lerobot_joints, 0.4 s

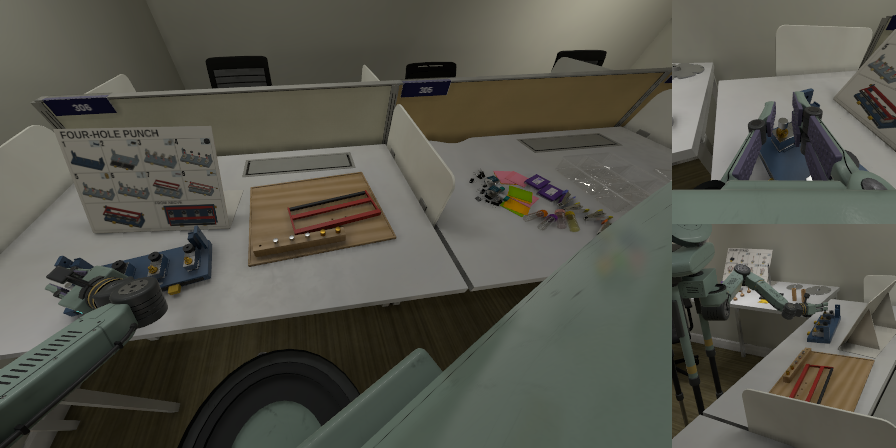R joints -86 102 113 127 -2 -79 62, 736 338 97, 72 67 -18, 69 -72 7, 21. Torso joints 567. Base. Head -32 48. Camera 223 -42 545, 57 -36 -74, -53 -85 0
{"j1.pos": -85.7, "j2.pos": 102.1, "j3.pos": 112.8, "j4.pos": 126.7, "j5.pos": -2.2, "j6.pos": -78.6, "j7.pos": 61.7, "grip.pos": 17, "t1.pos": 567.1, "forward.pos": 0.0, "left.pos": 0.0, "turn_left.pos": 0.0, "pan.pos": -32.1, "tilt.pos": 48.0}

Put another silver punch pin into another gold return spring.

{"j1.pos": -84.3, "j2.pos": 107.5, "j3.pos": 102.4, "j4.pos": 132.2, "j5.pos": -22.5, "j6.pos": -82.7, "j7.pos": 66.4, "grip.pos": 20, "t1.pos": 565.3, "forward.pos": 0.1, "left.pos": 0.1, "turn_left.pos": 0.0, "pan.pos": -32.1, "tilt.pos": 48.0}
